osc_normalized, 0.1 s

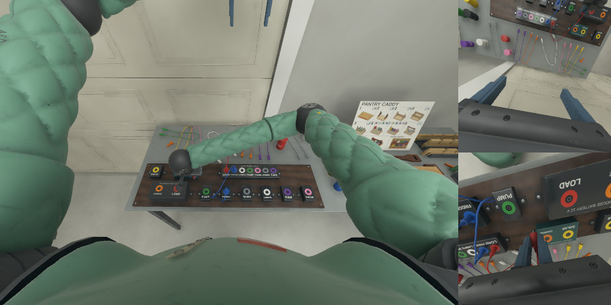R 488 174 137, 23 0 -97, -1 100 0, 13. L 841 -68 634, 0 0 -100, 0 100 0, 110. Base. Head 0 54. Camera 141 1 818, 58 0 -82, 0 -100 0

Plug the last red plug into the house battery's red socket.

[-0.053, 0.076, 0.043, 0.007, -0.106, 0.047, 1.00, 0.000, 0.000, 0.000, 0.000, 0.000, 0.000, -1.00, 0.000, 0.000, 0.000, 0.000, 0.000]
